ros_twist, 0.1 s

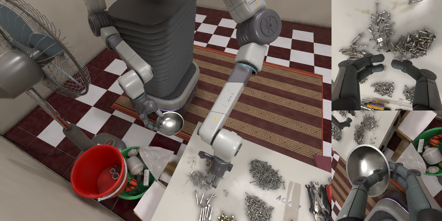R 483 260 138, 8 49 -87, 56 -74 -37, 0, tips 0 -5 144, 12 7 146, -12 9 146. L 555 558 53, 17 5 -98, -98 8 -16, 13, tips 0 17 129, 12 -12 130, -12 -12 130. Camera 798 503 788, -50 -31 -81, -47 88 -6

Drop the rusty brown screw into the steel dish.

right_twist: {linear: {x: 0.000, y: 0.000, z: 0.000}, angular: {x: 0.00, y: 0.00, z: 0.00}}
right_gripper: {position: 0.000}
right_thumb: {thumb_x: 0.000, thumb_y: 0.000, thumb_z: 0.000}
right_index: {index_x: 0.000, index_y: 0.000, index_z: 0.000}
right_middle: {middle_x: 0.000, middle_y: 0.000, middle_z: 0.000}
left_twist: {linear: {x: 0.009, y: 0.009, z: -0.012}, angular: {x: 0.07, y: 0.07, z: -0.41}}
left_gripper: {position: 0.010}
left_thumb: {thumb_x: 0.000, thumb_y: 0.020, thumb_z: 0.019}
left_index: {index_x: 0.000, index_y: -0.036, index_z: 0.009}
left_middle: {middle_x: 0.000, middle_y: -0.034, middle_z: 0.010}
